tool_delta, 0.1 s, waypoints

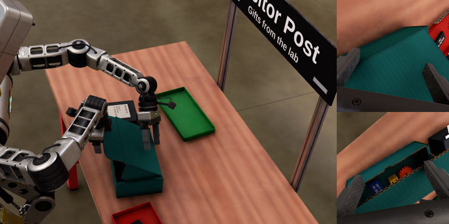R -157 1247 1211, 0 95 32, 1 -32 95, 90. L 20 1327 1265, 14 79 -60, -33 -53 -78, 95. Base. Camera 2239, 4 68 73, 100 -6 0

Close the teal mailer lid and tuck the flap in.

R500500500501500501500 L495506509501501500500
